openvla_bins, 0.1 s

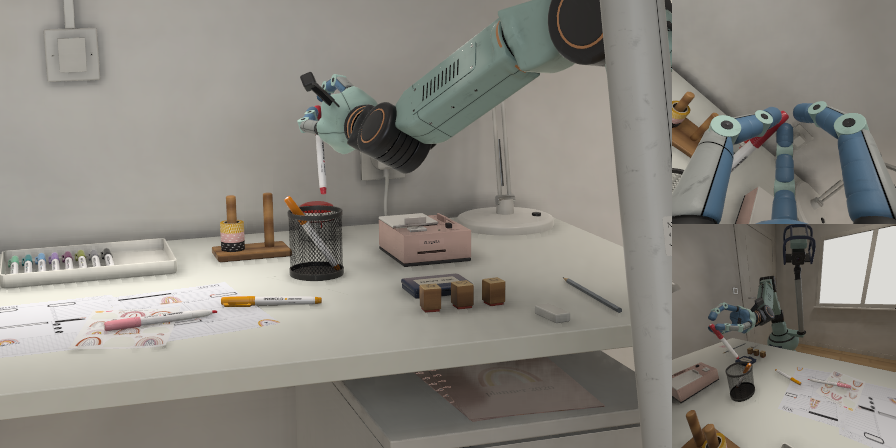R -21 -170 1670, -39 -23 89, 88 -38 28, 13, tips 0 -12 147, 17 9 147, -10 7 148. Camera 423, -2 -98 -21

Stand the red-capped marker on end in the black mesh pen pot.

133 127 135 133 133 135 0 128 128 128 128 128 128 128 128 128
